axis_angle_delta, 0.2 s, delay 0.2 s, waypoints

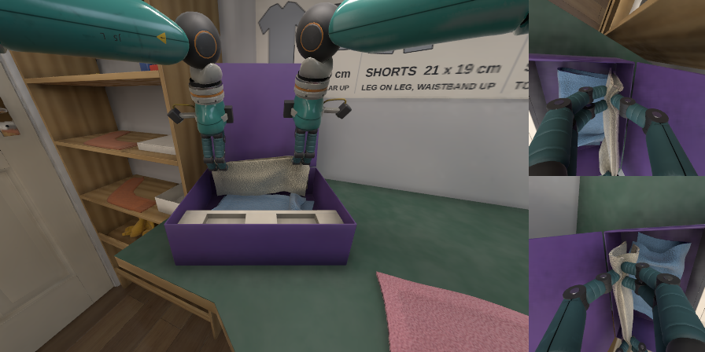R 625 -85 133, 36 0 -93, -93 1 -36, 0, tips 0 -4 144, 12 14 145, -12 13 145. L 622 105 122, 33 1 -95, 94 2 33, 3, tips 0 0 143, 12 -20 145, -12 -19 145. Base. Head 0 24. Camera 200 0 269, 91 0 -41, 0 -100 0

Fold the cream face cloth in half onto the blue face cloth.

right position: -3.4 -0.1 -2.7; rotation: 0.01 1.00 0.00 7.8; gripper: 0.0; thumb: 0.0 2.0 -1.2; index: 0.0 -1.5 -0.6; middle: 0.0 -1.5 -0.6
left position: -3.2 0.0 -2.6; rotation: -0.13 0.99 0.06 3.3; gripper: 0.0; thumb: 0.0 -1.6 -1.0; index: 0.0 1.1 -0.4; middle: 0.0 1.6 -0.5
base: 0.0 0.0 0.0
head: 0.5 0.0
